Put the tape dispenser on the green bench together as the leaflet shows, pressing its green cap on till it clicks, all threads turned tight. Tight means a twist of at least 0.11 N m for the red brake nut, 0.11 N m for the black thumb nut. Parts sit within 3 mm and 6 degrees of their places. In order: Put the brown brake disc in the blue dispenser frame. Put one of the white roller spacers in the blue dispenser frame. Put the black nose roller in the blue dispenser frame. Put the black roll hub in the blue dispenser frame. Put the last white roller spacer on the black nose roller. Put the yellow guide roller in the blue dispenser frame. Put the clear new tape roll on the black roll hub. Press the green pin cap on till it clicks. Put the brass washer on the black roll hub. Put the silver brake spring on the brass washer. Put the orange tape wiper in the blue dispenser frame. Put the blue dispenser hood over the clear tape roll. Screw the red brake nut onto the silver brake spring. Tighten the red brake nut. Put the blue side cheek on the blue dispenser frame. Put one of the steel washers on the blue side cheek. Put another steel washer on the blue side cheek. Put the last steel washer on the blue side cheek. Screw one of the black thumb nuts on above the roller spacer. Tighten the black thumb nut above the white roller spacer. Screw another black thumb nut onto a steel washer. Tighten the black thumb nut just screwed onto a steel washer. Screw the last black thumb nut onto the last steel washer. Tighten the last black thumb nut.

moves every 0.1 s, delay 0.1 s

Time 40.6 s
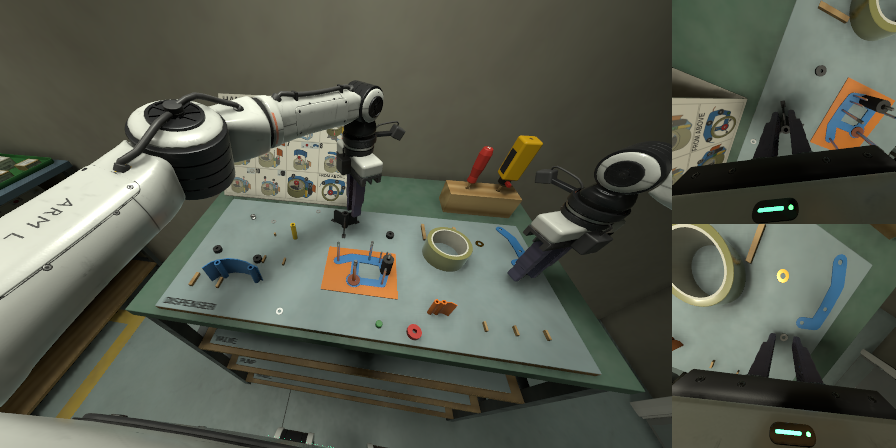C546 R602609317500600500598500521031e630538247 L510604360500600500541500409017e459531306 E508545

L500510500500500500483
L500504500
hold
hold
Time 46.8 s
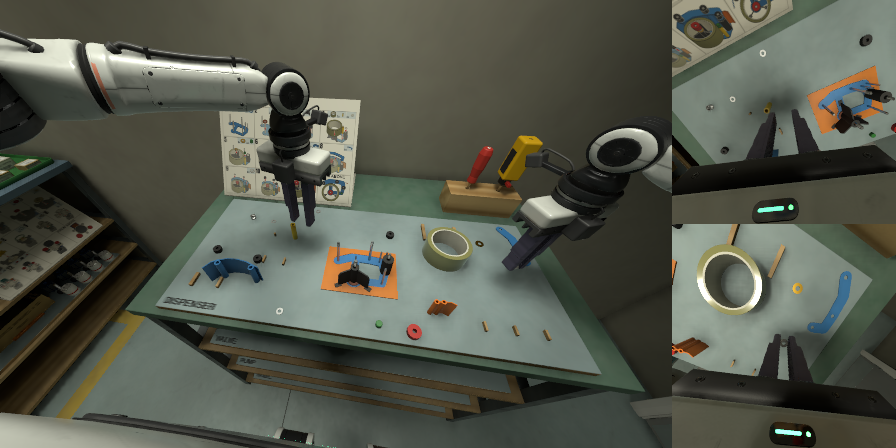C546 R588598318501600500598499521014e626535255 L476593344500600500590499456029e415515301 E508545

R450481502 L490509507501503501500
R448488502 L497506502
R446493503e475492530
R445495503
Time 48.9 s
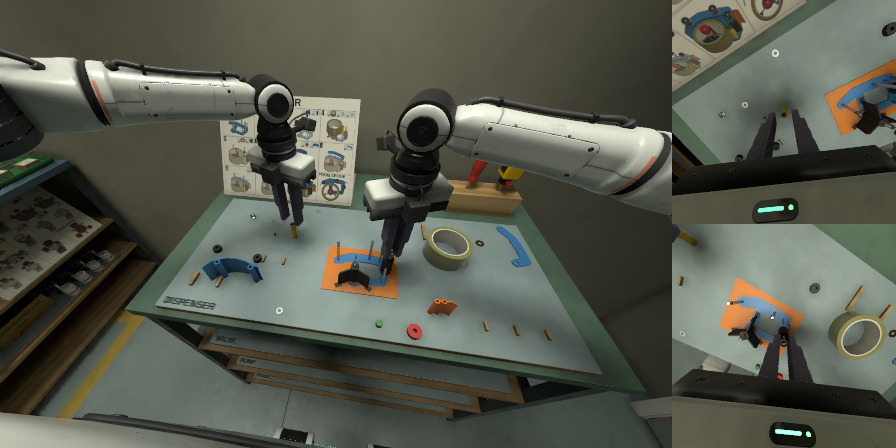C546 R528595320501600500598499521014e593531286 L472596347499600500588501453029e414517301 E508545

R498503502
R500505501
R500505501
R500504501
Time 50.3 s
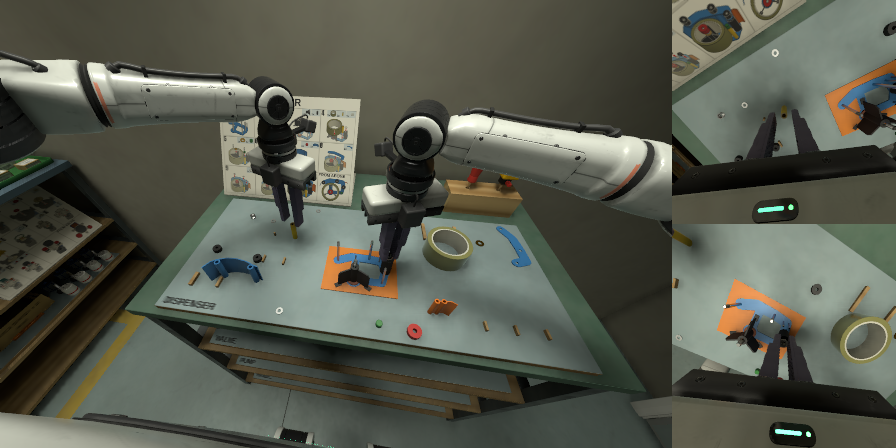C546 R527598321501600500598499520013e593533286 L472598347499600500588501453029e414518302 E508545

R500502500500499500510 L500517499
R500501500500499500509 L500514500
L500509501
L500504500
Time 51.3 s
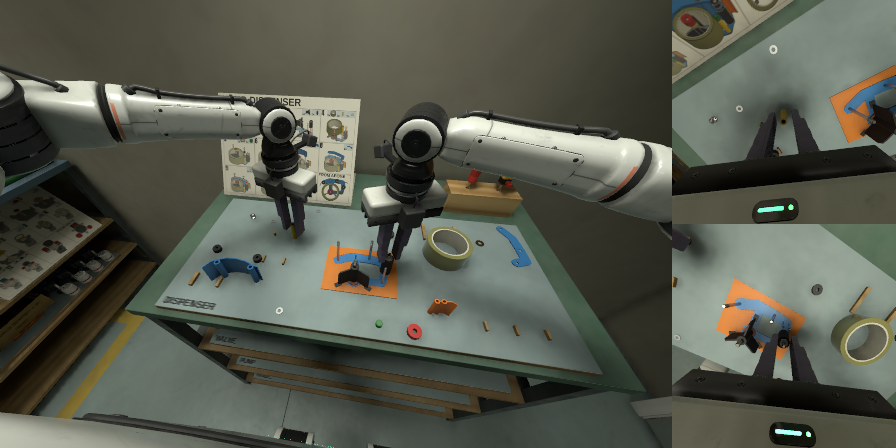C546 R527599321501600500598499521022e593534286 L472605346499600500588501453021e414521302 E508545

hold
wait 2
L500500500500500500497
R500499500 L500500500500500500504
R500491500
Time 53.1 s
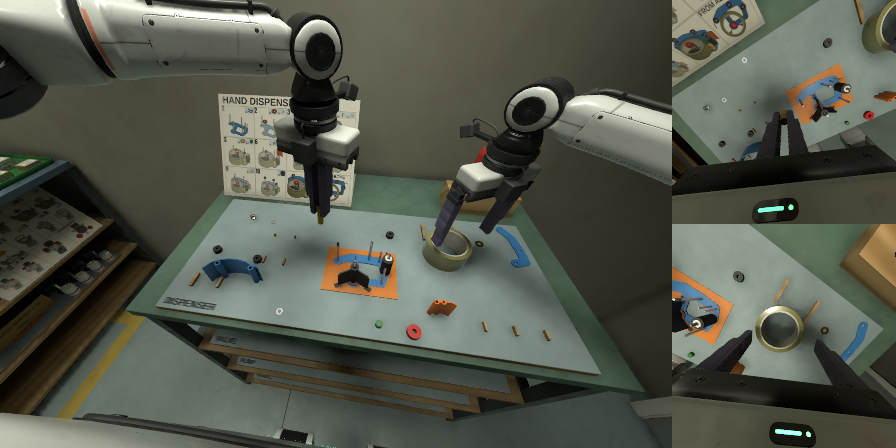C546 R569594332500600499596500529116e613533272 L493577333499600501588501453011e424506301 E508545

L543495471e531494500
L544500471e534496500
R499500500 L544504472e535498499
L539511475e532502499
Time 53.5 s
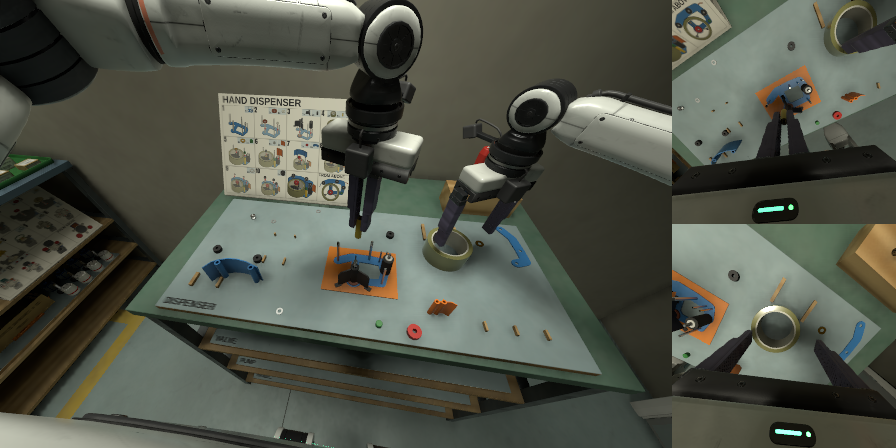C546 R570595332501600500596499529116e613533272 L512576320499600500588501453011e439503301 E508545

L531517480e525506500
L519521488e516509502
L509523495e507509503
L503519498e502508503
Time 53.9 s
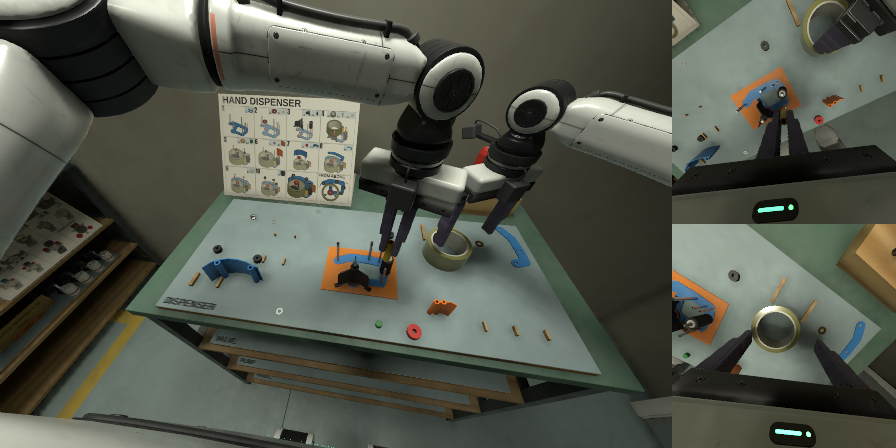C546 R570595332501600500596499529116e613533272 L524585313499600500588501453011e451506301 E508545

L500512500e500505502
L500506500e499502501
Le499500500
hold
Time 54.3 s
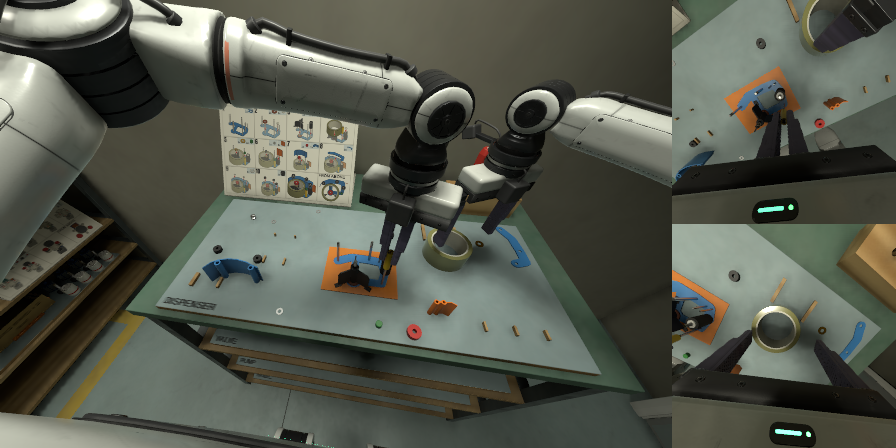C546 R570595332501600500596499529116e613533272 L525588313499600500588501453011e452507302 E508545

hold
L499502500
L499504501
L500506501
L500507500
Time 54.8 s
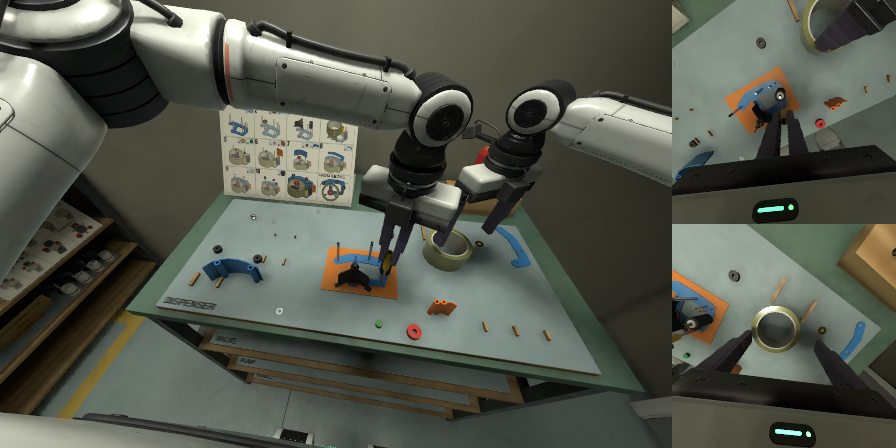C546 R570595332501600500596499529116e613533272 L524589313499600500588501453011e452508302 E508545

L500505500
hold
hold
L500500500
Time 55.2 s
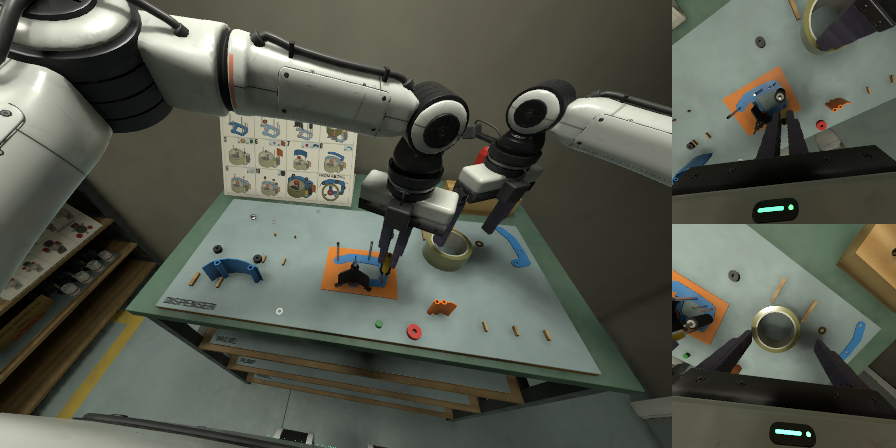C546 R570595332501600500596499529116e613533272 L524591313499600500588501453011e452509302 E508545

R499500500 L500501500
R494499501 L500508500
R489498502 L500516500
R489500502 L500525500
R491502501 L500528500
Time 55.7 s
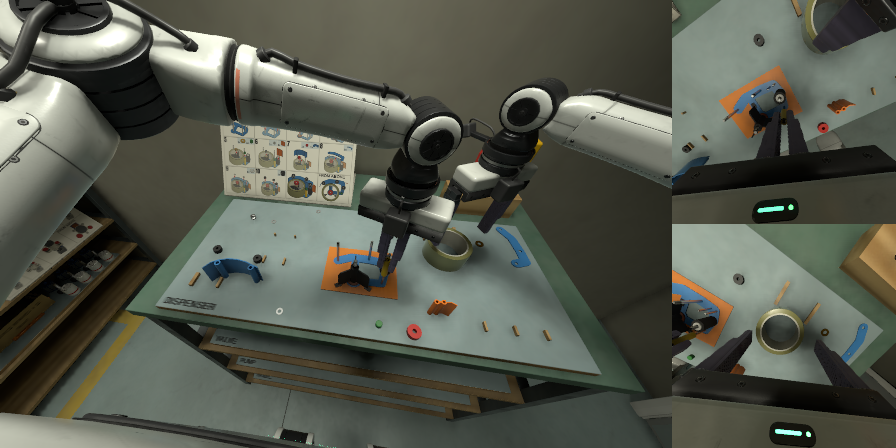C546 R566594333501600500596499529116e611533274 L524598313499600500588501453011e453512303 E508545

R495502501 L500522500e502508502
L500512500500500500510e502502500
L500505500500500500508
hold
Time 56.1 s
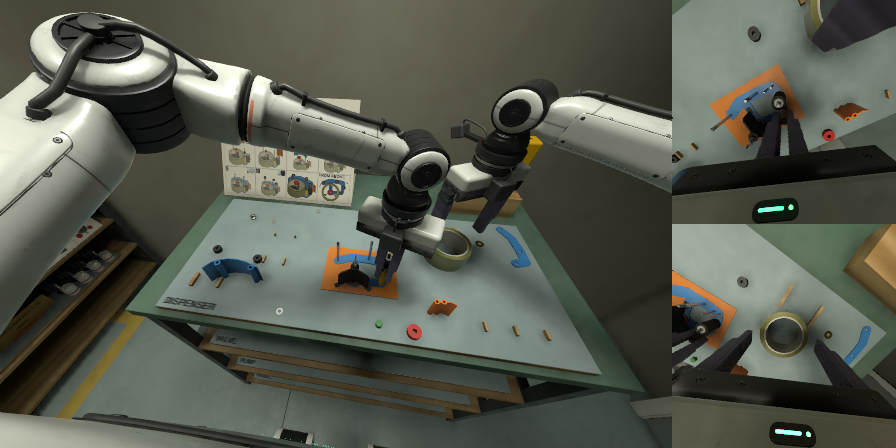C546 R565595333501600500596499529116e610533274 L524604313499600500588501453011e453515304 E508545

hold
R500500500
hold
hold
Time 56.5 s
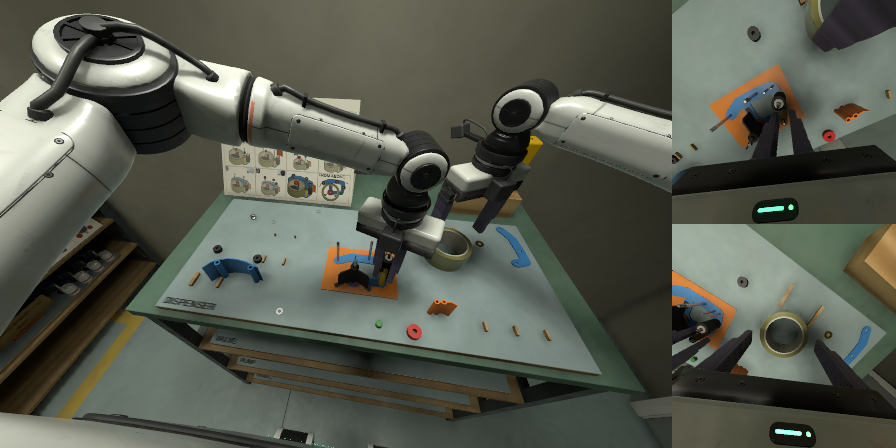C546 R565595333501600500596499529116e610533274 L524604313499600500588501453019e454515304 E508545

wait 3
L500499500500500500510
L500496500
L500493500
L500492500
L500489500
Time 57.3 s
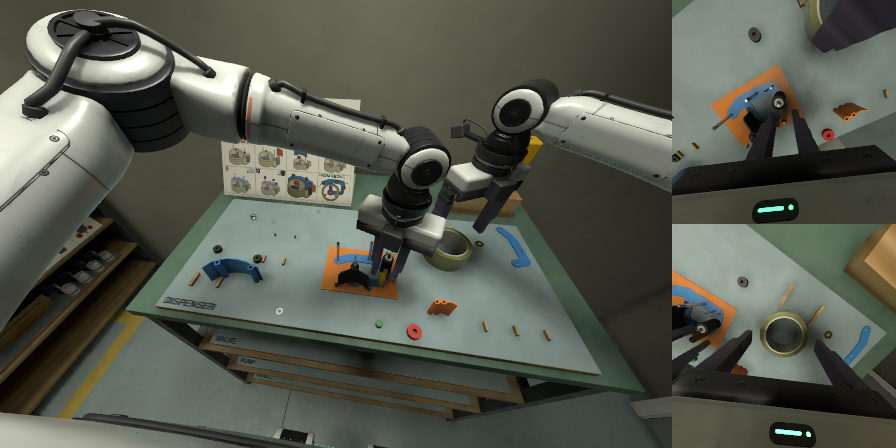C546 R565595333501600500596499529116e610533274 L524602313499600500588501453029e453514304 E508545

L499476500
L496464499
L486463496
L475469494e473479495
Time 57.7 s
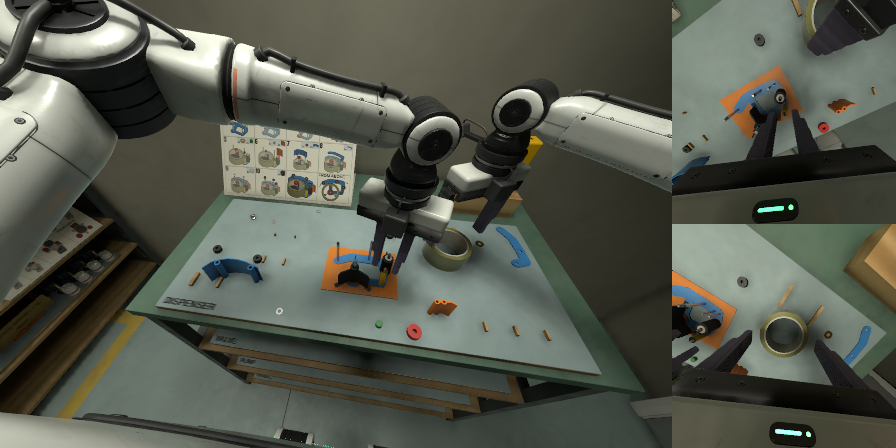C546 R565595333501600500596499529116e610533274 L523590313500600500588501453029e448507302 E508545

L464482491e463483495
L456494489e456491496
L452504489e453497496
L451510489e454500494
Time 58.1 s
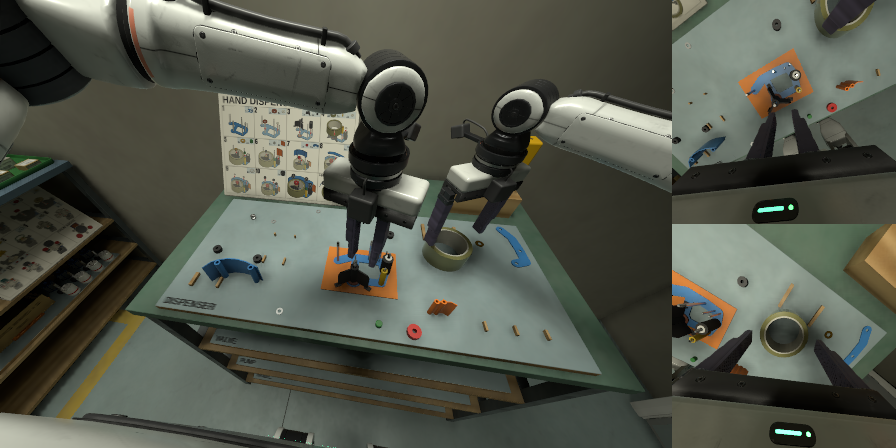C546 R565595333501600500596500529116e610533274 L506584308500600501588500453029e430502300 E508545

L452514488
L452514488
L452514489
L453515489e456510485
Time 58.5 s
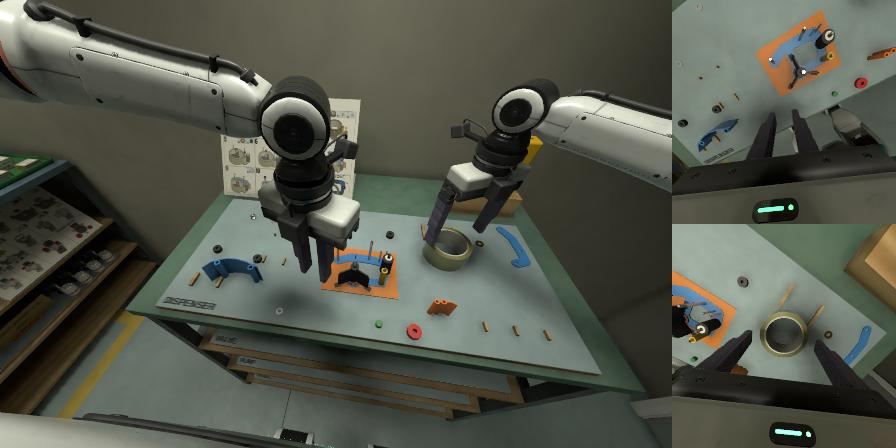C546 R565595333501600500596500529116e610533274 L487589304500600501588500453029e414504297 E508545

L457515489e461509483
L464514491e468509484
L477511494
L489508497
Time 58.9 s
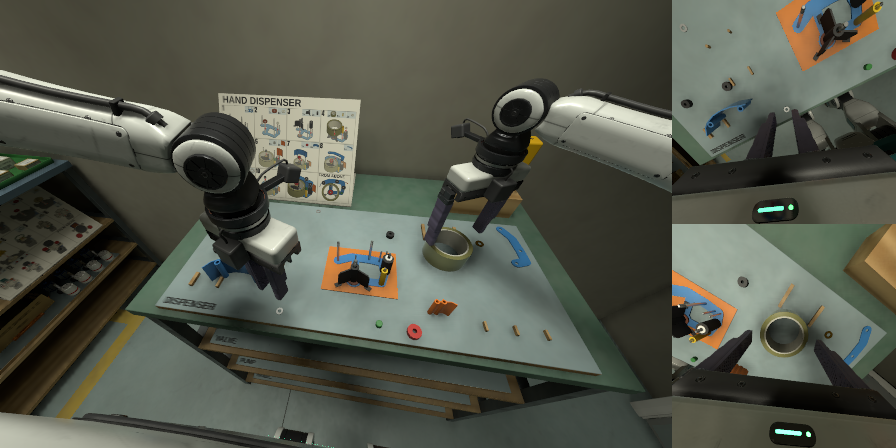C546 R565595333501600500596499529116e611533274 L467596299500600500588500453029e395510288 E508545

L496504499
L499501500
hold
hold
R500505500
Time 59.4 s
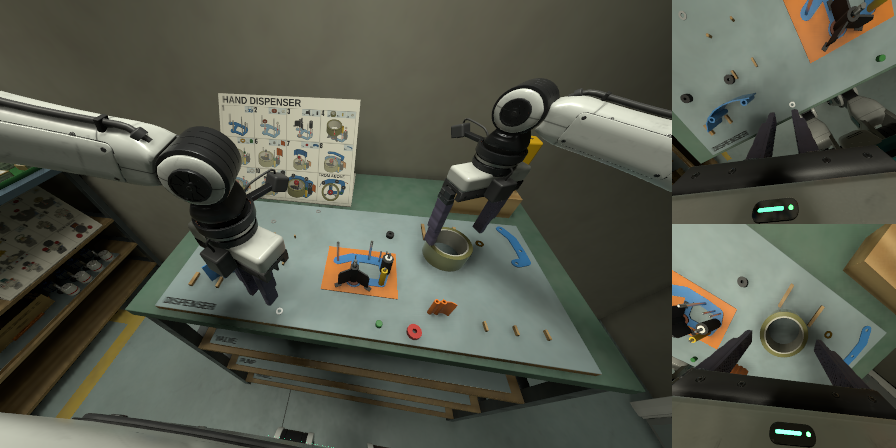C546 R565595333501600500596499529116e610533274 L466597298499600500588501453029e394510288 E508545

R500512500500499500500
R500520501
R500524501
R500520500
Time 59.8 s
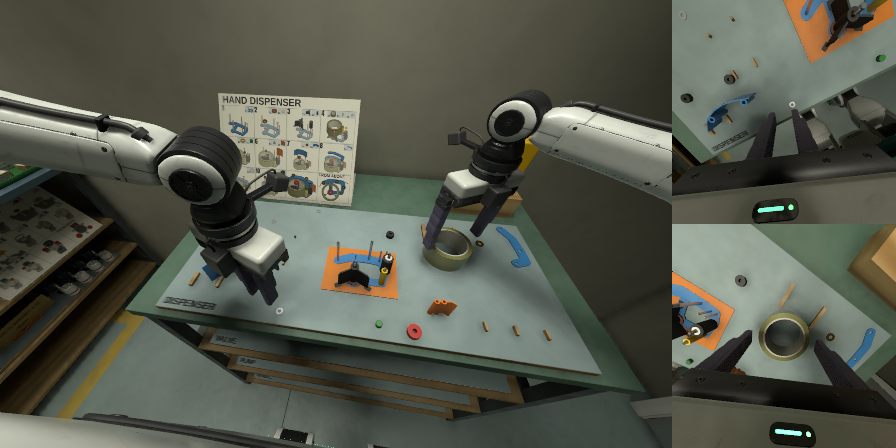C546 R565601333501600500596499529116e610537274 L466597298499600500588501453029e394510288 E508545

R500514500500500500476
hold
R500502500
hold
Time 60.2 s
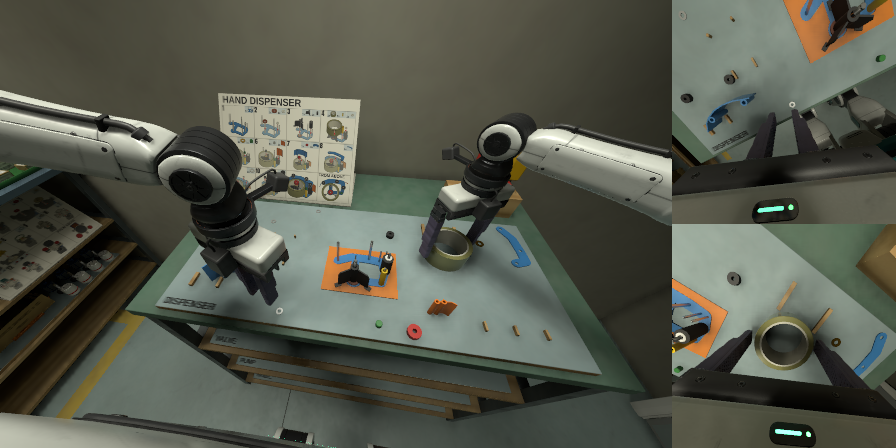C546 R565606333501600500596499529108e610538274 L466597298499600500588501453029e394510288 E508545

hold
hold
R500499499500500501492
R499492499
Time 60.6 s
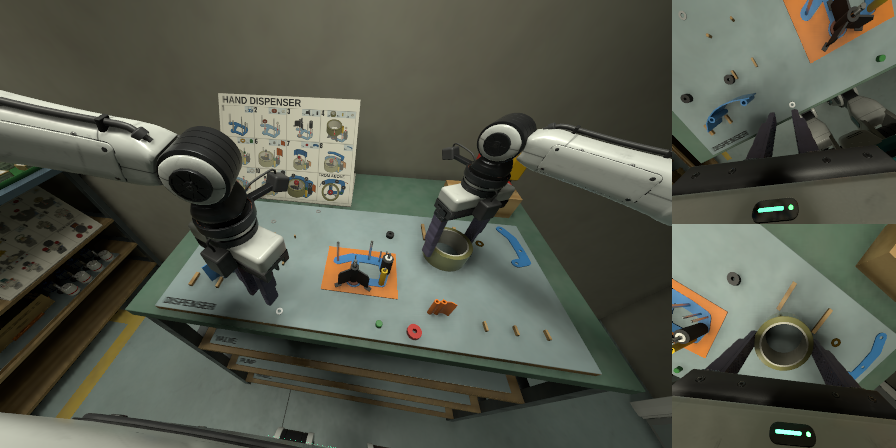C546 R565606333501600500596499530100e611538274 L466597298499600500588501453029e394510288 E508545

R497483499500499500500e499490502
R490472497500495499500e496484503
R480465494500490500500
R468466490500485500500
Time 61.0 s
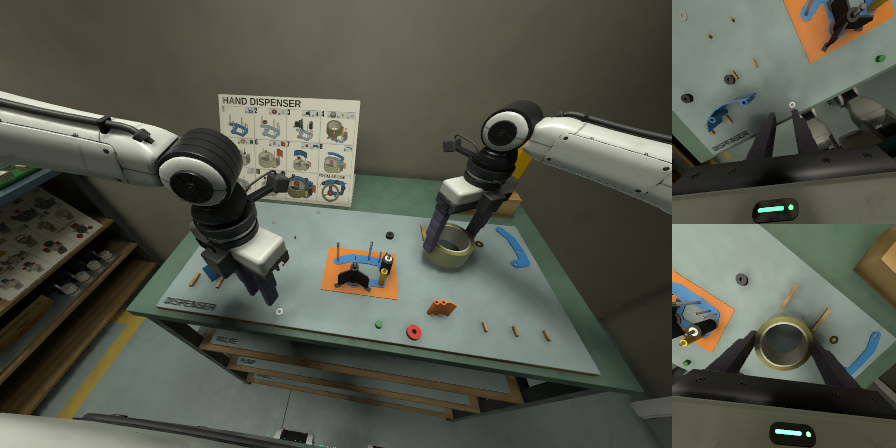C546 R562597332501600500594499535099e609533275 L466597298499600500588501453029e394510288 E508545

R459470487500480500500
R454474486500478500500
R453477485500477500500
R451484484499476500500e474488515
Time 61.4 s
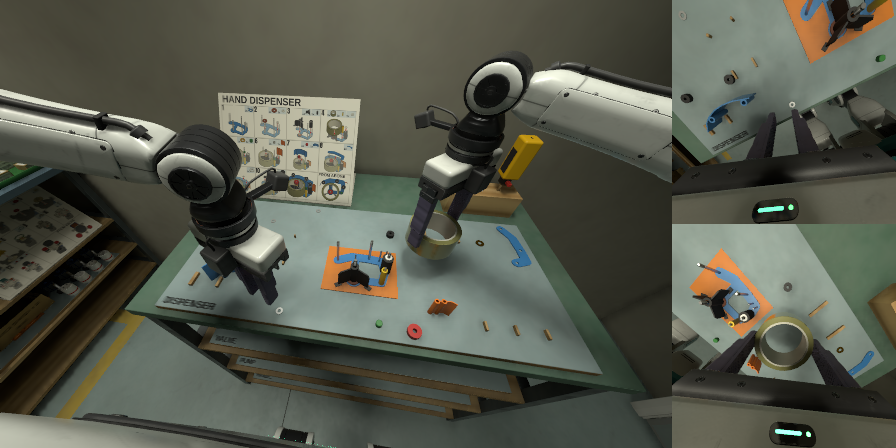C546 R544584326501600500579499561099e600528281 L466597298499600500588501453029e394510288 E508545

R449490484499476500500
R448494484500475500500
R450498484500475501500
R457504486500479501500 L500500500
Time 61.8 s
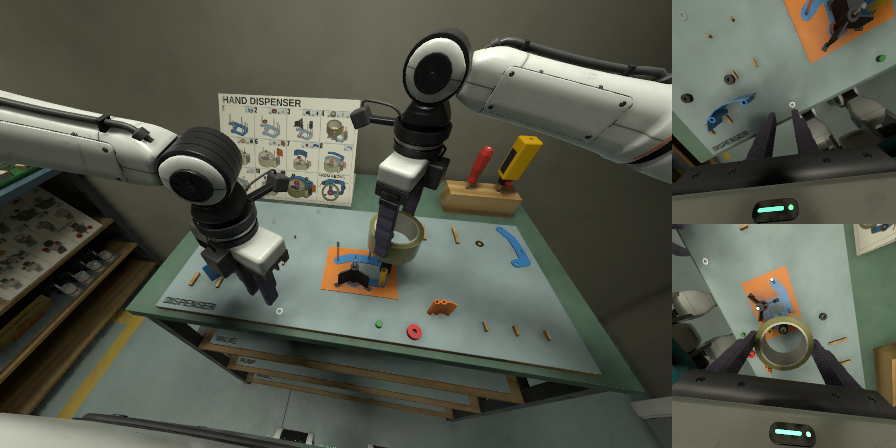C546 R521580319501600500550499587099e586525288 L466598298499600500588501453029e394510288 E508545

R466510489500484501500
R480512494500491501500
R492511497500496500500
R498506499
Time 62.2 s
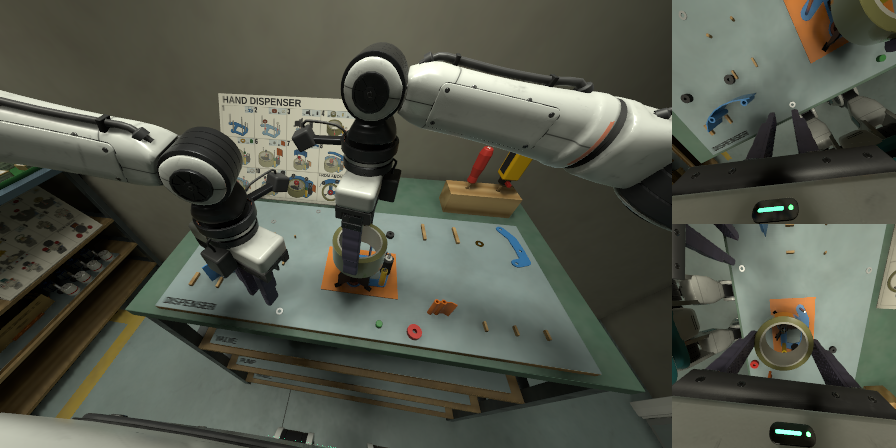C546 R509585315501600500531500595099e579528291 L466598298499600500588501453029e394510288 E508545

hold
hold
R500503501
R501507501
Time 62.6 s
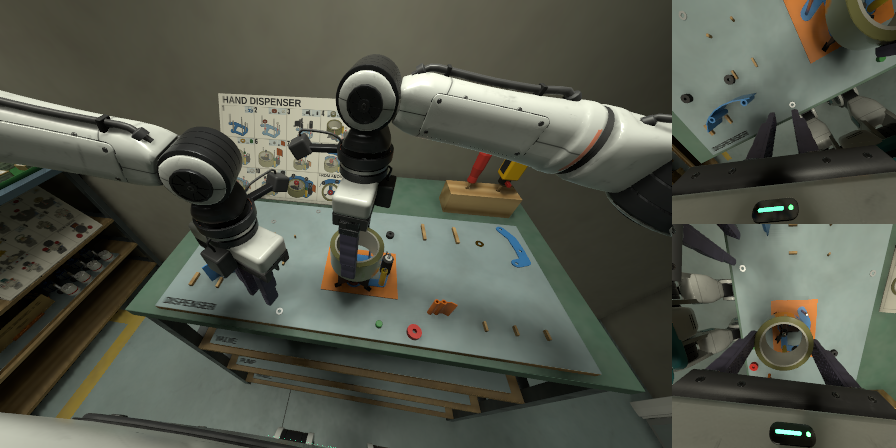C546 R509586315501600500531499595099e579528291 L466598298499600500588501453029e394510288 E508545

R500509500
R500509500e501503500
R500509500e501502500
R501509501e501503500
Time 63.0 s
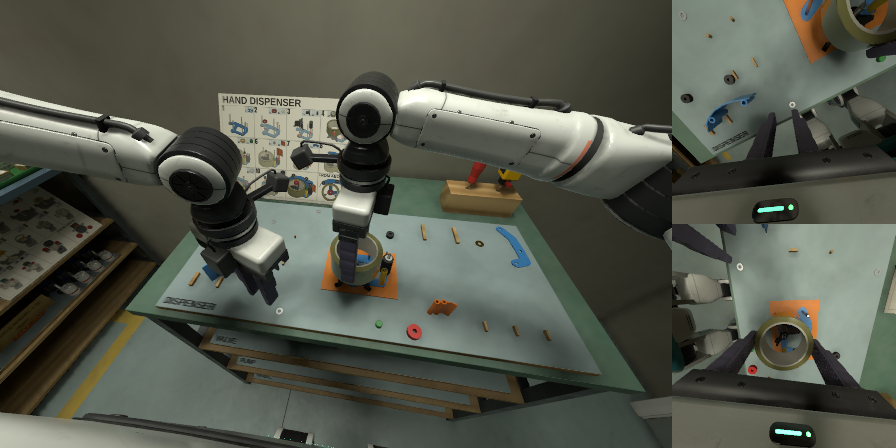C546 R509591315501600500531499595099e579530291 L466598298499600500588501453029e394510288 E508545

R500511500e501504500
R500511500
R500507500
hold
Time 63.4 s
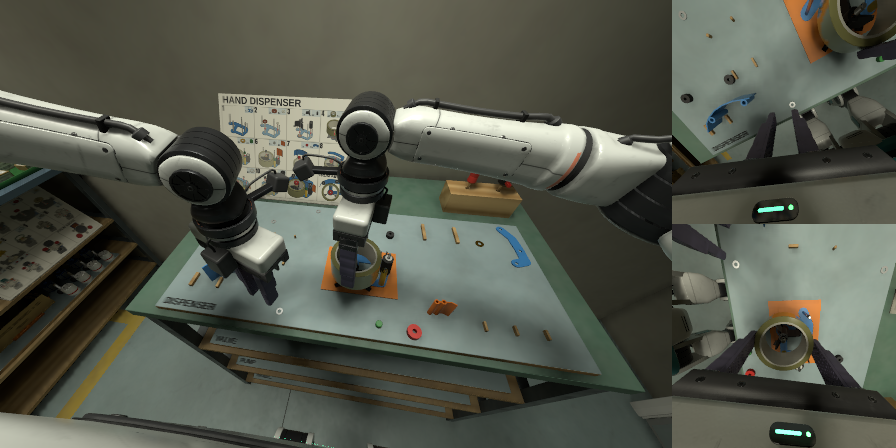C546 R509595315501600500531499595099e579532291 L466598298499600500588501453029e394510288 E508545

hold
hold
R500505500
R500512500
R500518500
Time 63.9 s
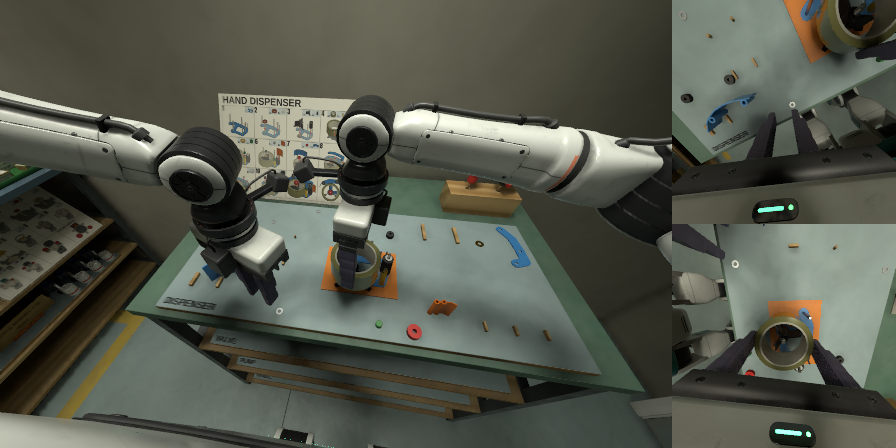C546 R509597315501600500531499595099e579534291 L466598298499600500588501453029e394510288 E508545

R500520500
R500515500
R500508500500500501510
R500503500500500500509
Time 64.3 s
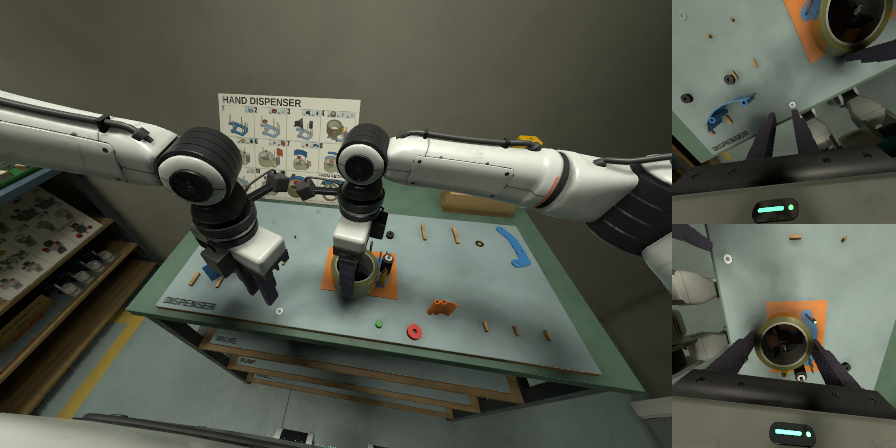C546 R509604315501600500531500595099e580537291 L466598298499600500588501453029e394510288 E508545

R500501500500500500500
hold
hold
hold
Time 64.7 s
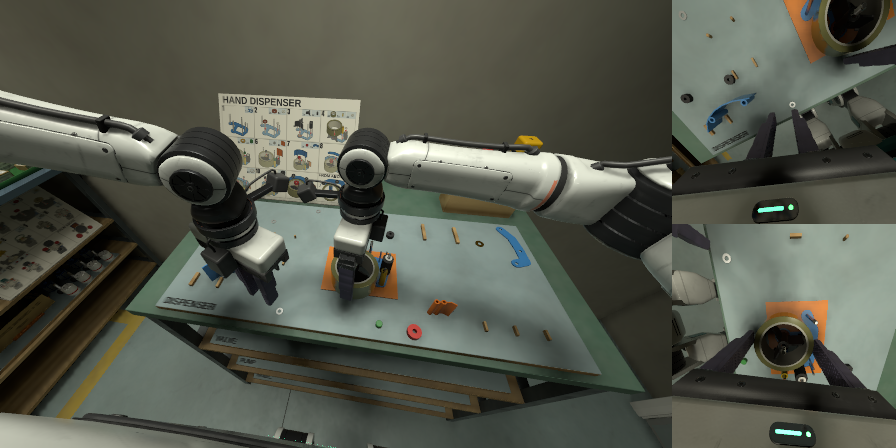C546 R509604315500600500531500595108e580537291 L466598298499600500588501453029e394510288 E508545

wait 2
R500498500
R500492500
R500483500
R502469500
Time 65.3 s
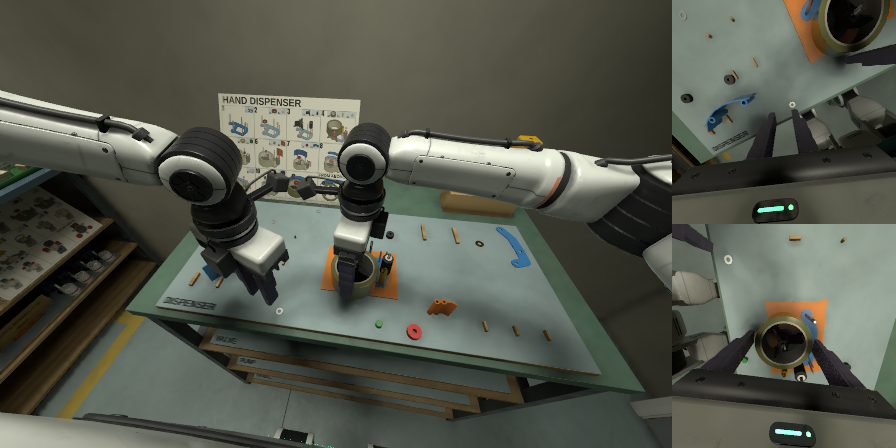C546 R509602315500600500531500595108e580537291 L466598298499600500588501453029e394510288 E508545

R505459501500502500500
R514462504500505500500e508478496
R526471508499508500460 L502500500
R539485512499513500460 L510501499
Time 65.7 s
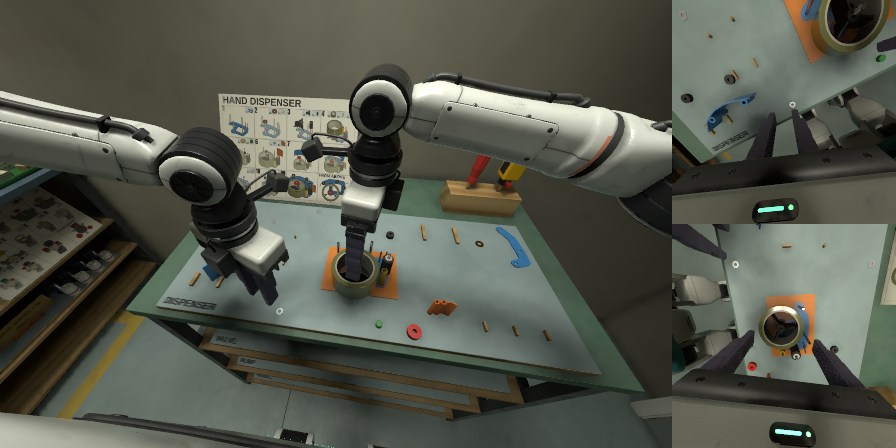C546 R515585317500600500537500593108e584528289 L466598298499600500588501453029e395510289 E508545

R548497515500516500460 L521503497
R552504516500517499500 L536505495
R552507517500517499460 L548506493
R552510517500517500466e528504483 L553507492e556494521
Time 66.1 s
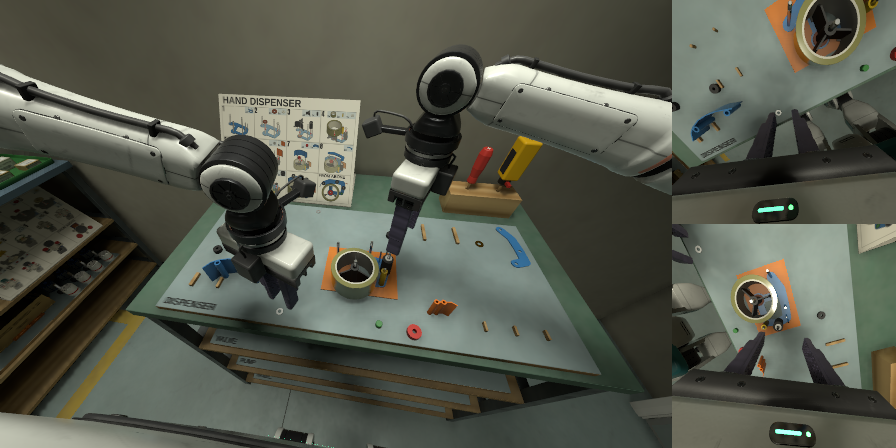C546 R537585324500600500560500580068e598529283 L481600296499600500588501453029e410509297 E508545

R551513516500517500500e526504483 L554507492
R551514515500517499500 L554506492
R550515516500517499500 L554507492
R550514516501517500500 L552508493
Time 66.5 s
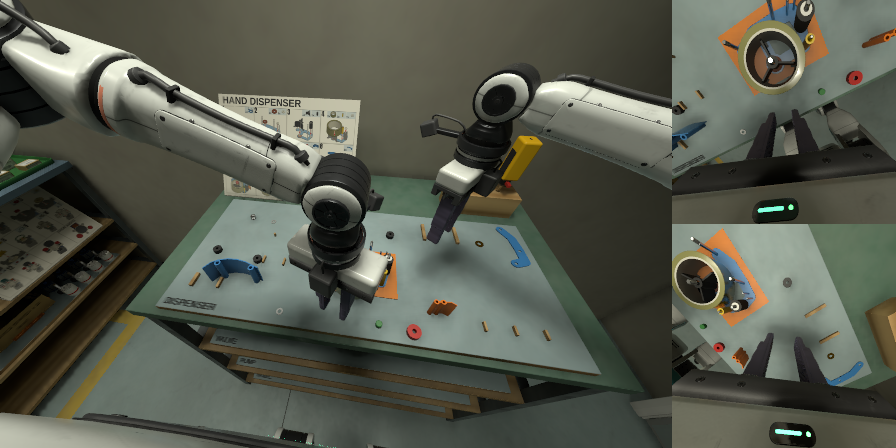C546 R559591332500600499579500562036e608532276 L505603293498600500588501453029e436509303 E508545

R551514516501516500500 L547508494
R550515516500516499500 L533508496
R548516515500516499500e507503493 L517507498
R541520513500514499500 L506504500e505500499
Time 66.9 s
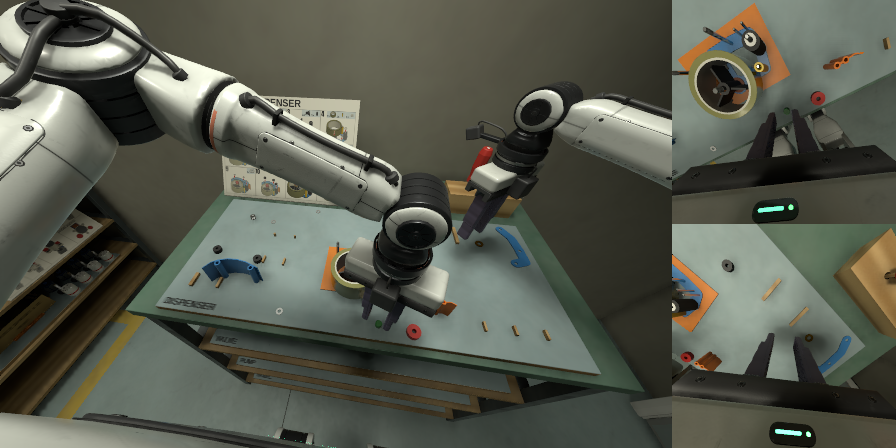C546 R582598338500600499592500540036e613535271 L520606290499600500588501453029e451513304 E508545

R533521511501511500500 Le500496499
R520519506501507500500
R509514503
hold
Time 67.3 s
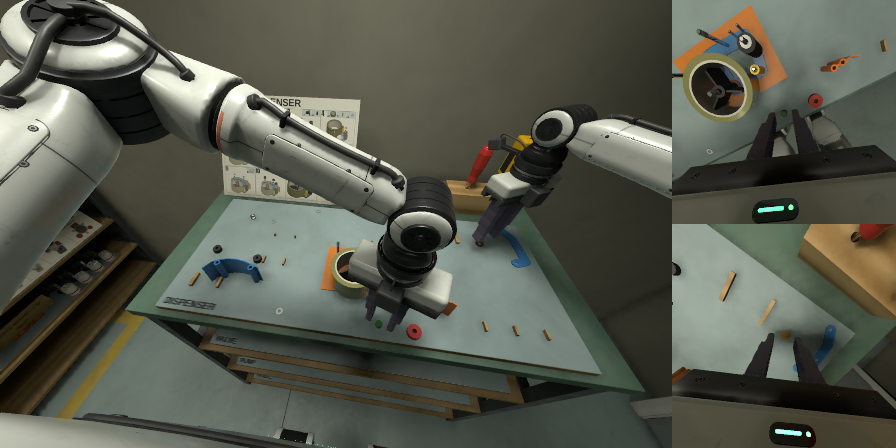C546 R591606342500600500596500529036e614538270 L520606290499600500588501453029e451512303 E508545

R500501500500500499500
R500500500
hold
L500502501
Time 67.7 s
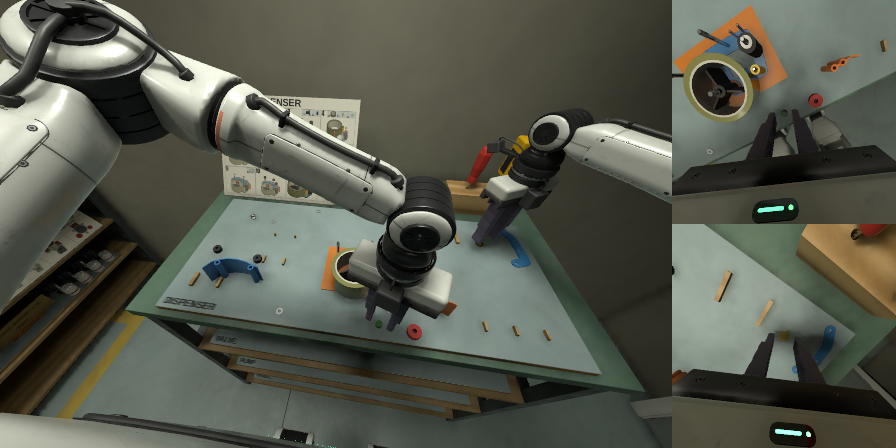C546 R592607342500600500596500529036e614538271 L520606291499600500588501453029e451512303 E508545

L500507500
L500512500
L500512500
L500510500
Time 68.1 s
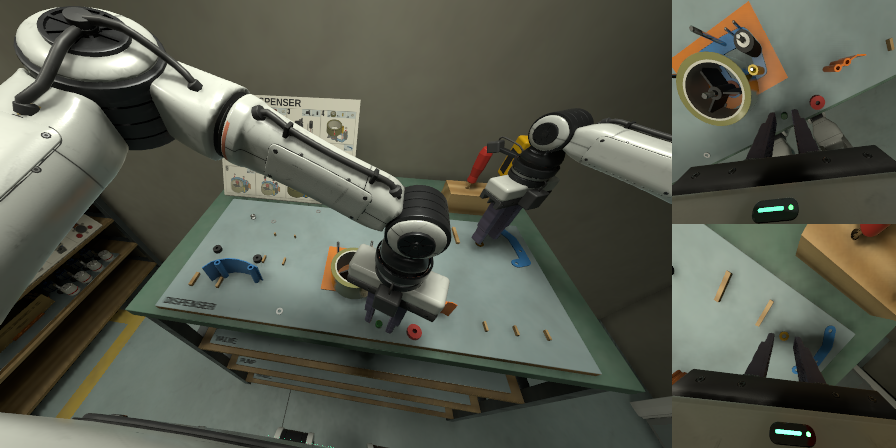C546 R592607342501600500596500529036e614538271 L520610291499600500588501453029e452514304 E508545

hold
hold
L500500500500499499477
hold
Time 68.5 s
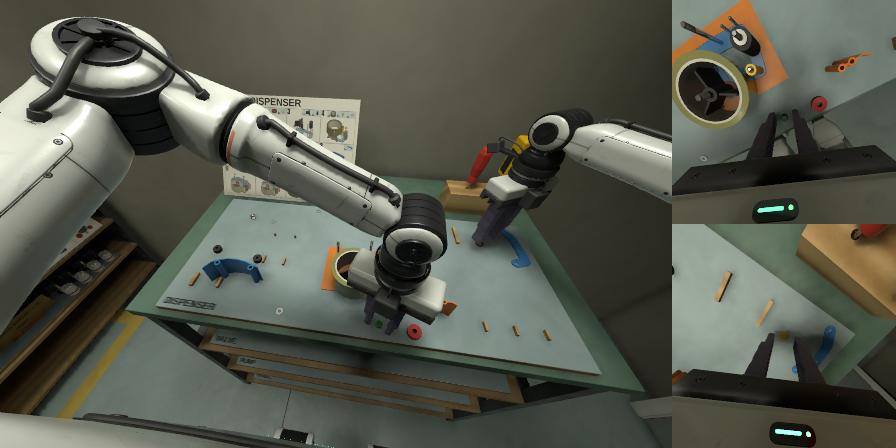C546 R592607342501600500596500529036e614538271 L520612291500600500589500453029e452515304 E508545

L500500500500500500500
hold
hold
hold
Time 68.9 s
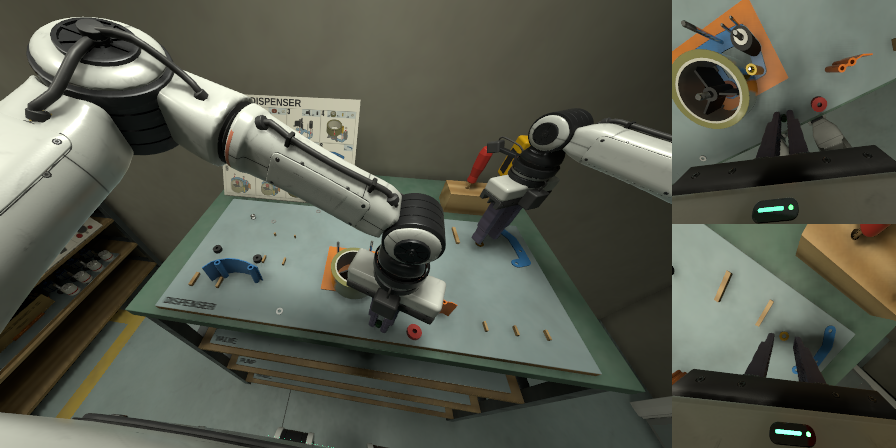C546 R592607342501600500596500529036e614538271 L520612291500600500589500453012e452515304 E508545

L500499500
L501490503
L502480508
L503469518
L505463527
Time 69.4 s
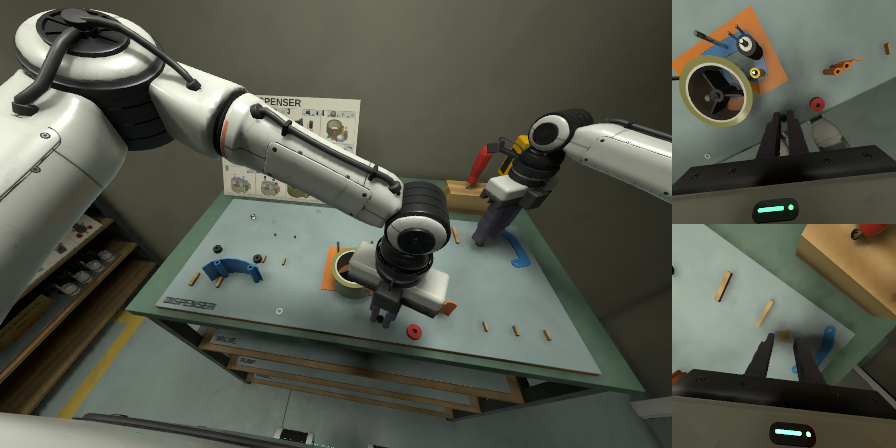C546 R592607342501600500596500529036e614538271 L521606293500600500588500453012e450512304 E508545

L507468536e500491497
L508479540
L507491533
L504500522
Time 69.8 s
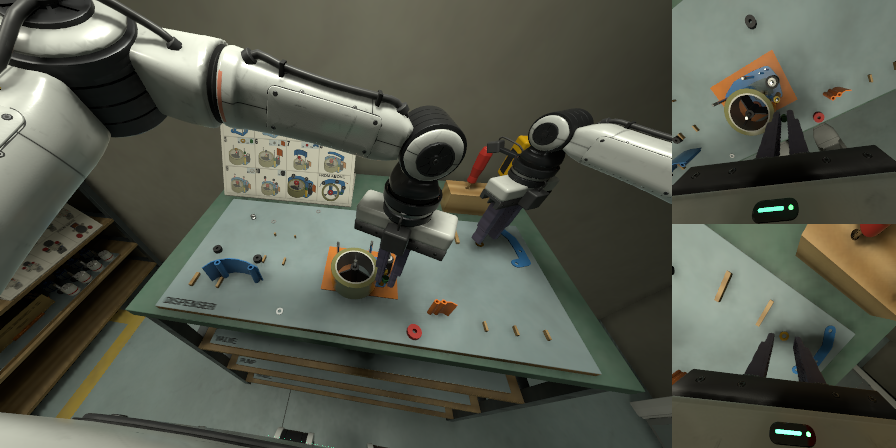C546 R592607342501600500596500529036e614538271 L523594307500600499589500453012e450511303 E508545

L502504510
L501504503
hold
L500502500
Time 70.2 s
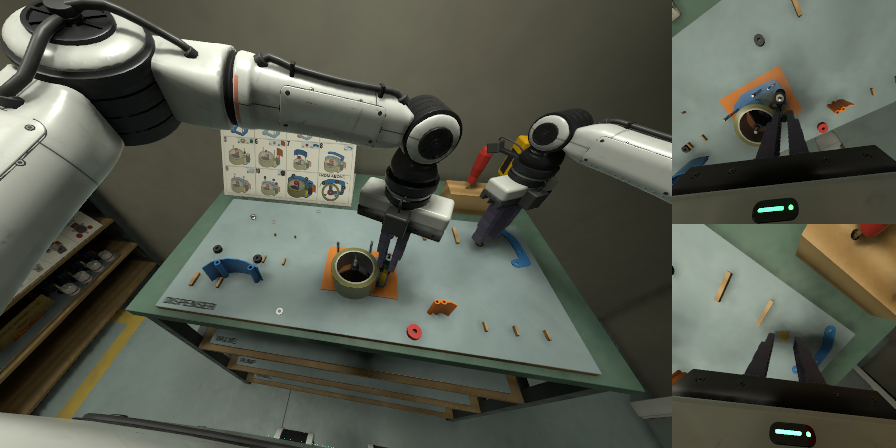C546 R592607342501600500596500529036e614538271 L524595313500600500588500453012e451513304 E508545

hold
hold
hold
L500502500
L500505500
